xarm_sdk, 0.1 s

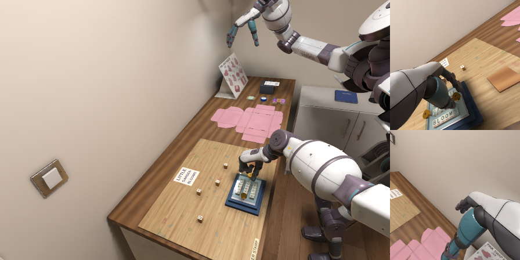R 620 -311 1375, 0 0 -100, 100 0 0, 119, tips 21 -14 152, 30 130 154, 6 130 155. L 573 222 938, 0 0 -100, -97 25 0, 1, tips 4 -42 154, 40 -73 155, 9 -54 88. Base. Camera 642 915 1644, 19 -81 -56, -98 -18 -8
right.set_servo_cartesian([620.0, -310.8, 1375.0, 179.9, 0.0, 90.0])
right.set_gripper_position(850)
right.move_thumb(21.3, -13.6, 151.9)
right.move_index(30.0, 129.6, 153.6)
right.move_middle(5.7, 130.2, 154.5)
left.set_servo_cartesian([572.6, 222.4, 937.5, 179.8, -0.1, -104.5])
left.set_gripper_position(7)
left.move_thumb(3.8, -42.2, 153.6)
left.move_index(39.9, -72.7, 154.9)
left.move_middle(9.0, -54.5, 87.7)
base.move(0.0, 0.0, 0.0)

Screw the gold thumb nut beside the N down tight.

right.set_servo_cartesian([619.7, -310.9, 1375.2, 179.8, 0.0, 90.0])
left.set_servo_cartesian([572.3, 222.3, 937.8, 179.9, -0.1, -104.5])
left.set_gripper_position(97)
left.move_thumb(18.8, -33.2, 153.6)
left.move_index(25.9, -81.7, 154.9)
left.move_middle(9.0, -54.5, 87.8)
base.move(-0.1, 0.1, 0.0)
